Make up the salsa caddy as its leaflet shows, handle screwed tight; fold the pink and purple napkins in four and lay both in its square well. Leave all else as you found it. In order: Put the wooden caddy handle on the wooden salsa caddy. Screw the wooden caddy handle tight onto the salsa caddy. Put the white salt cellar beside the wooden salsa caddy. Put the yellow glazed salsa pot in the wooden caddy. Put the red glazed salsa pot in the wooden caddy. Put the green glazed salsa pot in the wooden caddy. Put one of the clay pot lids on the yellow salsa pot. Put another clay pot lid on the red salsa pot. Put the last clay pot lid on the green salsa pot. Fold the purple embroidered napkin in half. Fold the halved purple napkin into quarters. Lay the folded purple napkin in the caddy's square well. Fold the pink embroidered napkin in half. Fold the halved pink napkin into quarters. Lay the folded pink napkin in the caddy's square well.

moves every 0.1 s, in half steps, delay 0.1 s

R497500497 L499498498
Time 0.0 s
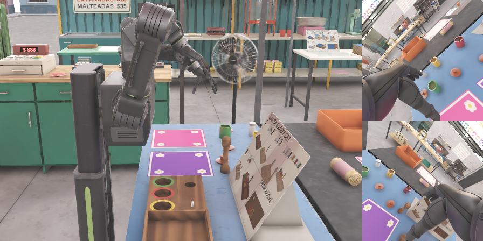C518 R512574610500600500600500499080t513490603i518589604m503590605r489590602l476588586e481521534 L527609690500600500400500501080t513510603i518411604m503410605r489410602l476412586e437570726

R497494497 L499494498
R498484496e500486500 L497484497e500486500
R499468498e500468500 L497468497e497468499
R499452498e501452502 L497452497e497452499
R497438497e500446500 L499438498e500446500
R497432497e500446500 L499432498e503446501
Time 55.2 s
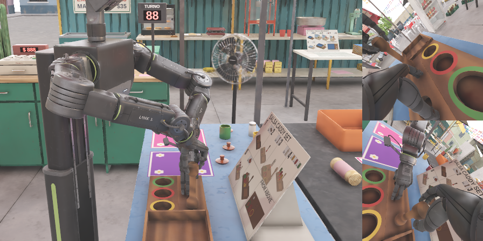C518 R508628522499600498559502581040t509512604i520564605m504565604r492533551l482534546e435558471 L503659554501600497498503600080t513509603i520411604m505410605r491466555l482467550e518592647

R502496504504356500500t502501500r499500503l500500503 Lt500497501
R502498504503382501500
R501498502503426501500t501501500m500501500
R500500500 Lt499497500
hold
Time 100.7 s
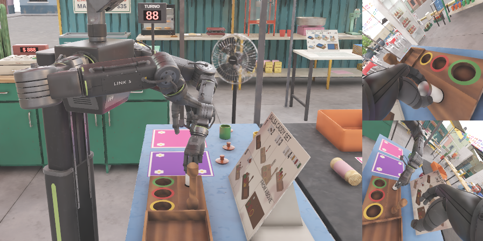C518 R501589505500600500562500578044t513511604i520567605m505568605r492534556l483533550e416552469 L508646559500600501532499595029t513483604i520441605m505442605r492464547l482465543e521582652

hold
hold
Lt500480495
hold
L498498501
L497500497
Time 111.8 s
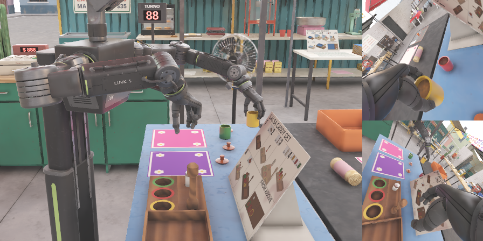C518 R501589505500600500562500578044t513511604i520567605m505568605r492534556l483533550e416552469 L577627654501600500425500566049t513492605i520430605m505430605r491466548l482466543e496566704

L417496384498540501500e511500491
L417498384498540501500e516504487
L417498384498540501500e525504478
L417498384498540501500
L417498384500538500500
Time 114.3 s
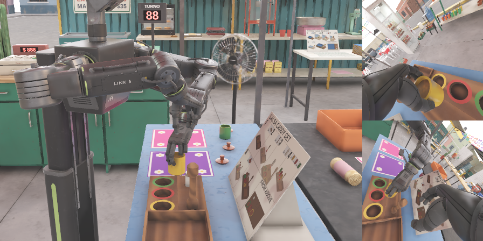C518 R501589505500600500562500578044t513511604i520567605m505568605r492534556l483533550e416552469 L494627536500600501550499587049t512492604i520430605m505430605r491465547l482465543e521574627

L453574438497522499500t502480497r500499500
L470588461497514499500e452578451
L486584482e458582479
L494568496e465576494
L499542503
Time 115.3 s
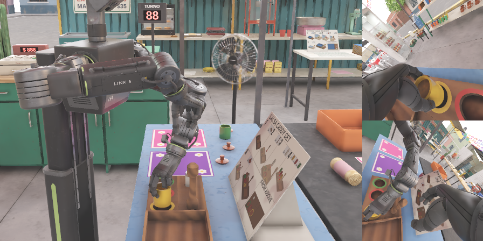C518 R501589505500600500563500578044t513511604i520567605m505568605r492534556l483533550e417552469 L484647522500600500563500578049t513492604i520430605m505430605r492464547l482465543e509592612

hold
L500498504
L501498506
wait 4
L497500503
L497504503
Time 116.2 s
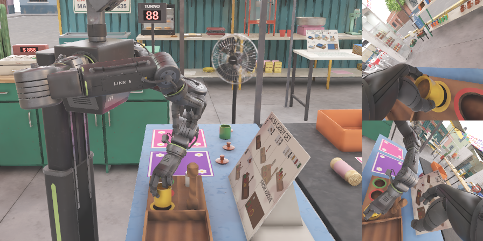C518 R501589505500600500562500578044t513511604i520567605m505568605r492534556l483533550e417552469 L485647523500600500563500578049t513492604i520430605m505430605r492464547l482465543e510592612

L495508504t500480498
L497510503
L497510503
L499512503
L499512503
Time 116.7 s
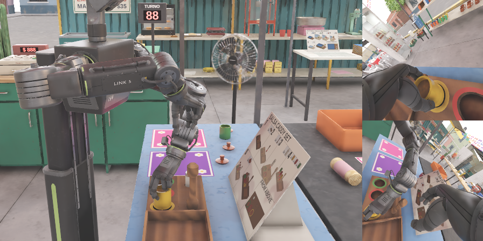C518 R501589505500600500562500578044t513511604i520567605m505568605r492534556l483533550e417552469 L484649523500600500563500578049t513492605i520430605m505430605r492464547l482465543e509593612

L499512503
L499512503
L497512503
L497512503
L496512502
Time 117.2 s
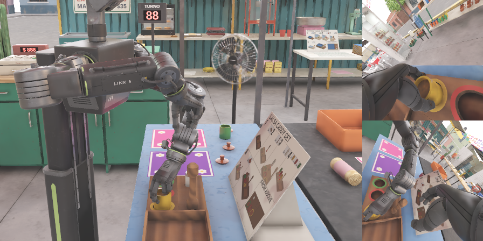C518 R501589505500600500562500578044t513511604i520567605m505568605r492534556l483533550e417552469 L484653523500600500563500578049t513492605i520430605m505430605r492464547l482465543e508595612

L498510501
L499508503
L499506503
hold
L499498503
hold
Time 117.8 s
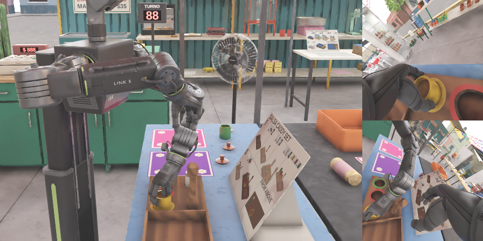C518 R501589505500600500562500578044t513511604i520567605m505568605r492534556l483533550e417552469 L484654523500600500563500578049t513492605i520430605m505430605r492464547l482465543e507596612

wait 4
Lt501483498i499508499m500509498
Lt500493500i500503500m500504500
Lt500501500i500499500m500499500
Lt500501500i500499500m500499500
Lt500501500i500498500m500498500
Lt500502500i500498500m500498500
Lt500504500i500495500m500495500
Lt500506500i500494500m500494500r500501504l500501503
Lt500504500m500495500r500501503
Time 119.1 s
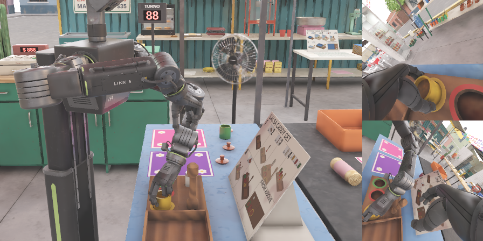C518 R501589505500600500562500578044t513511604i520567605m505568605r492534556l483533550e417552469 L484654523500600500563500578057t513496605i520426605m505426605r492464547l482465543e507596612

Lr500503504l501502503
Lr500502503l501502503
L499486503r500501503
L499468503
L501438506500498500500r500500502l500500501
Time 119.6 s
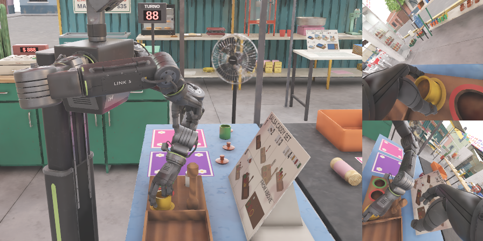C518 R501589505500600500562500578044t513511604i520567605m505568605r492534556l483533550e417552469 L484654523500600500563500578066t513500605i520422605m505422605r492467553l482468548e507596612

L504414514500496500500t500502500i500498500m500498500
L515412539500486500500t500503500i500497500m500497500
L529424570500476500500r500499501l500499501
L541448600500466500500e550468609
L548470621500458500500
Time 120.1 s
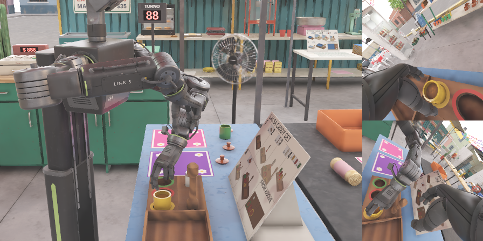C518 R501589504500600500562500578044t513511604i520567605m505568605r492534556l483533550e417552469 L486639527500600500557500582071t512503605i520419605m505419605r492467555l482468549e514590618

L552486630501454502500
L553494632501454502500
L555496631503454501500
L555496631503454501500
L555498631503452501500
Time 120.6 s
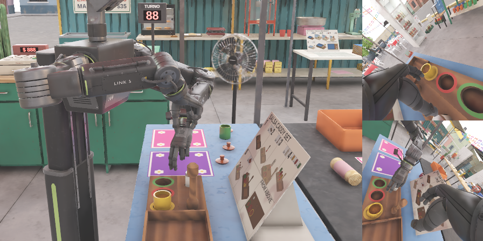C518 R501589505500600500562500578044t513511604i520567605m505568605r492534556l483533550e416552469 L498635552500600499529501596071t512503605i520419605m505419605r492466556l482467550e520587647

L557498632500452500500
L562498628500454500500e463476632
L570498625502456499500
L579498616503458501500
L589498610503462501500
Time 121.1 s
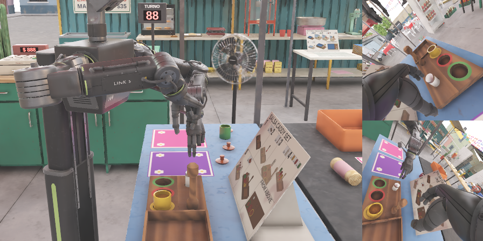C518 R501589505500600500562500578044t513511604i520567605m505568605r492534556l483533550e416552469 L510634578500600499497501600071t512503605i520419605m505419605r492466556l482467550e514583676

L600498598500466500500
L609498590502468499500
L615498579502472499500
L622498569502476499500
L626498559500480500500
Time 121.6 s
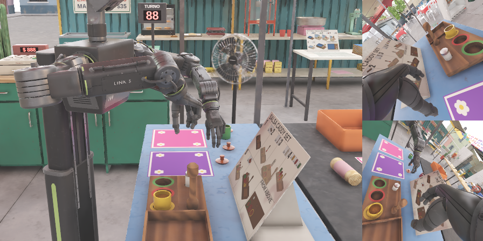C518 R501589505500600500563500578044t513511604i520567605m505568605r492534556l483533550e416552469 L531634598500600500472500596071t512503605i520419605m505419605r492466556l482467550e506577691

L628498553499482498500
L629498551499482498500
L630498548501484497500e521496473
L630498548501484497500
L630498548501484497500
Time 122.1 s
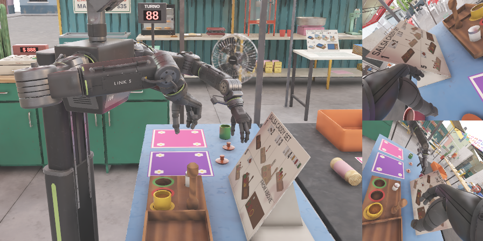C518 R501589505500600500562500578044t513511604i520567605m505568605r492534556l483533550e416552469 L558634609499600500459500591071t512503605i520419605m505419605r492466556l482467550e508576690

L620508546501484497500
L610520542501486497500
L583538531501488497500
L555552522
L529558511
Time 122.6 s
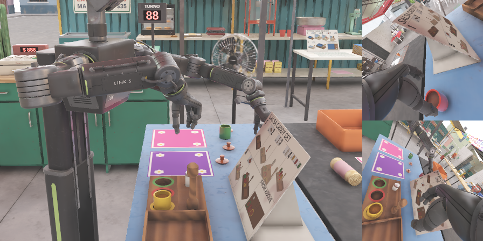C518 R501589505500600500563500578044t513511604i520567605m505568605r492534556l483533550e416552469 L583637618500600500450500587071t512503605i520419605m505419605r492466556l482467550e513578681

L511554504502498499500
L501538502
L498520501
hold
hold
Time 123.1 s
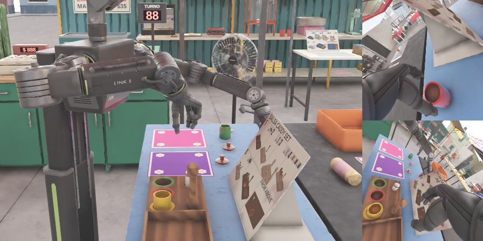C518 R501589505500600500562500578044t513511604i520567605m505568605r492534556l483533550e416552469 L587646619500600500449500586071t512503605i520419605m505419605r492466556l482467550e514583676

hold
hold
hold
L497498497
hold
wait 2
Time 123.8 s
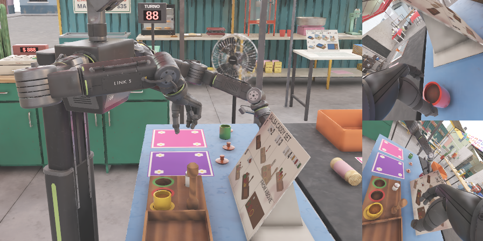C518 R501589505500600500562500578044t513511604i520567605m505568605r492534556l483533550e416552469 L587646619500600501448499586071t512503605i520419605m505419605r492466556l482467550e514583675

hold
L496510502
L496522502
L496538502
L498548501497500499500
L498548501
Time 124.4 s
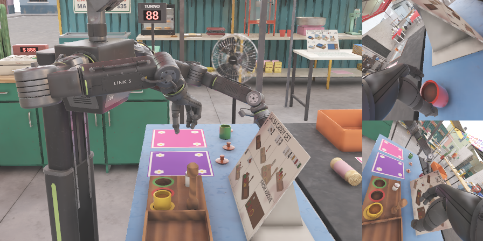C518 R501589505500600500562500578044t513511604i520567605m505568605r492534556l483533550e416552469 L587651619500600501449499586071t512503605i520419605m505419605r492466556l482467550e514585674

L498538501
L496524502
hold
hold
Lt500498500i500503500m500503500
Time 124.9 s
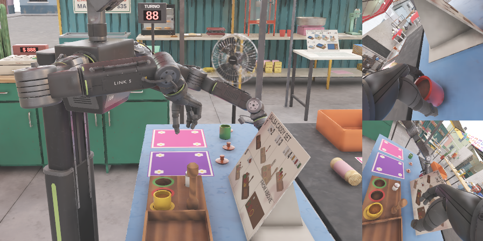C518 R501589505500600500562500578044t513511604i520567605m505568605r492534556l483533550e416552469 L587657619500600499449501586071t512503605i520419605m505419605r492466556l482467550e514589672

Lt500492500i500509500m500508500
Lt500489500i500513500m500512500
Lt500490500i500511500m500511500
Lt500496500i500505500m500505500
L498498501i499501500m500501500
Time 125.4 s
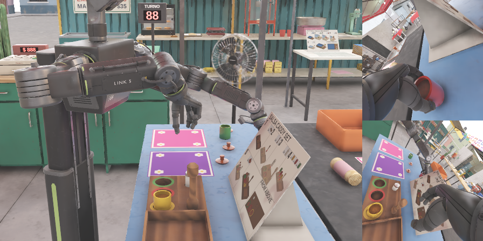C518 R501589505500600500562500578044t513511604i520567605m505568605r492534556l483533550e416552469 L587657619500600500449501586052t513495605i520430605m505430606r492466556l482467550e514589672

Lt501490500i499505500m500504499r500500498l500500499
Lt501482498i499508499m500507498l501500498
L498496501t501480498i499510499m500508498r500500497e506492498
L498482501t501479497i499511499m500510498l501500498
L498462501i499512499r500500498l500500498
L496430500r500500498l500500498
L490404498r500500498l500500498
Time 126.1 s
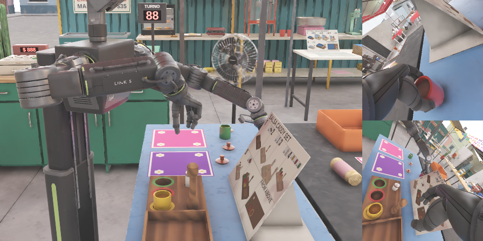C518 R501589505500600500562500578044t513511604i520567605m505568605r492534556l483533550e416552469 L587655619500600500448501586049t513492605i520431605m505431605r492466552l483467547e514587673

L482390493500504500500
L468388486500508500500r500500498l500499498
L446398471501514502500
L423412459501518502500
L403436446501524502500r500499498l500499499e488470532
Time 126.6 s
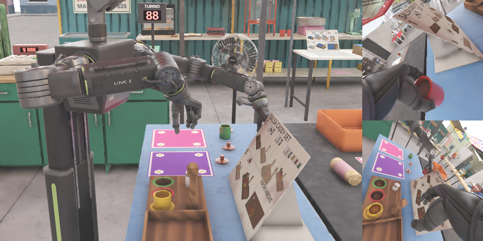C518 R501589505500600500562500578044t513511604i520567605m505568605r492534556l483533550e416552469 L583635617501600500451501587049t513493605i520431605m505431605r492466549l482466544e513578681

L389458439500528500500e491478524
L378480435499532503500e492488517
L375490432499532503500
L372496431499532503500r499499499
L372498431499532503500
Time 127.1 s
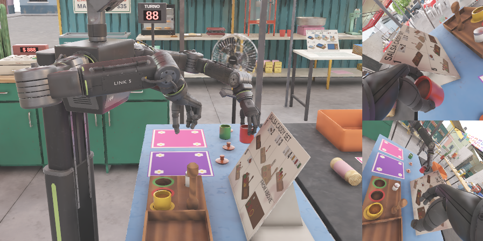C518 R501589505500600500562500578044t513511604i520567605m505568605r492534556l483533550e416552469 L561627605501600500469500595049t513493605i520431605m505431605r492465548l482465543e511573687

L372498431498534501500
L373500429498534501500
L376498425500534500500
L377498423501536502500e526510454
L380498419501538502500e530510443
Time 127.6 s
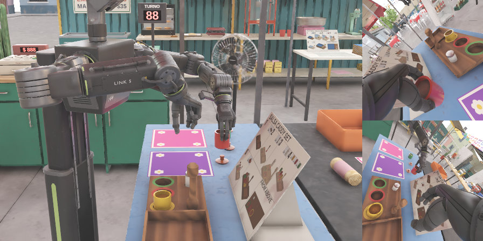C518 R501589505500600500562500578044t513511604i520567605m505568605r492534556l483533550e416552469 L535627591501600500491500600049t513493605i520431605m505431605r491465547l482465543e512575684

L383498418499540503500e532512429
L388498413498542501500e533516416
L391498410498544501500e532518403
L396498406500544500500e530518389
L399498402500546500500e525516378
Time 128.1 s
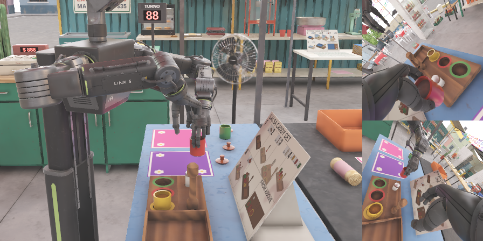C518 R501589505500600500562500578044t513511604i520567605m505568605r492534556l483533550e416552469 L512627573500600500520500598049t513493605i520431605m505431605r491465547l482465543e518578669

L401500399498548501500e518516372
L405506402498548501500
L412524408498544501500
L424546420498538501500
L441574440498528501500
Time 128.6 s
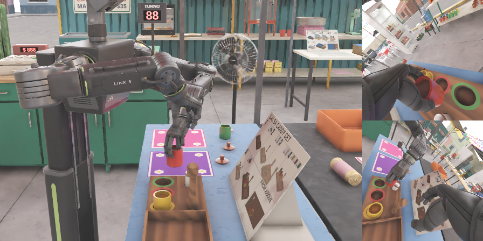C518 R501589505500600500562500578044t513511604i520567605m505568605r492534556l483533550e416552469 L492628552500600501551499586049t513493605i520431605m505431605r491465547l482465543e522582643

L463590464498518501500
L479584483
L491568495499504498500
L498542501
hold
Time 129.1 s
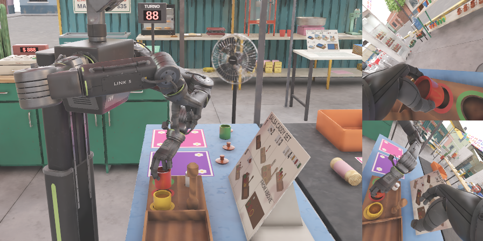C518 R501589505500600500562500578044t513511604i520567605m505568605r492534556l483533550e417552469 L484644544500600500562500578049t513493605i520431605m505431605r491465547l482465543e517591632

hold
hold
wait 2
Lt500480498r500499500
L500498504
hold
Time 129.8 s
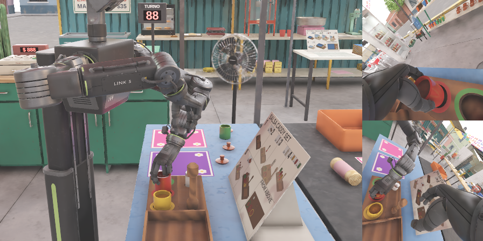C518 R501589505500600500563500578044t513511604i520567605m505568605r492534556l483533550e416552469 L484647544500600500563500578049t513493605i520431605m505431605r491464547l482465543e516593632

hold
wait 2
L497500503
L495504504
L495510504
L497512503
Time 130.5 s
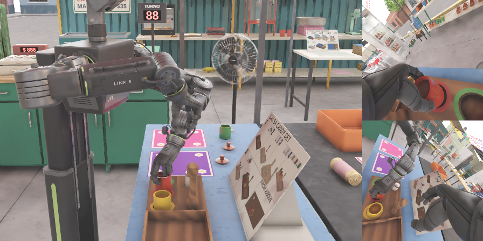C518 R501589505500600500562500578044t513511604i520567605m505568605r492534556l483533550e416552469 L484647544500600500563500578049t512493605i520431605m505431605r491464547l482465543e516593632

L496512502
L498512501
L499512503t502479498
L499512503
L499512503e499500498
